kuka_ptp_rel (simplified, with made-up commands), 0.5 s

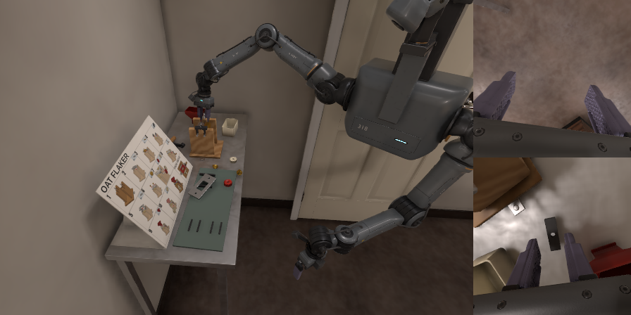R joints -6 120 -54 74 -21 46 -102, 261 -796 932, 17 4 -98, 26 -97 0, 34. L joints 14 -9 -24 76 -24 -90 122, 461 -9 655, 2 -4 -100, -95 30 -3, 94. Torso joints 352. Base. Camera 1025 130 1623, -58 -52 -63, -67 74 0

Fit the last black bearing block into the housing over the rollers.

R: PTP_REL {A1 -0.44, A2 -0.51, A3 0.37, A4 -0.17, A5 0.07, A6 -0.39, A7 0.04}
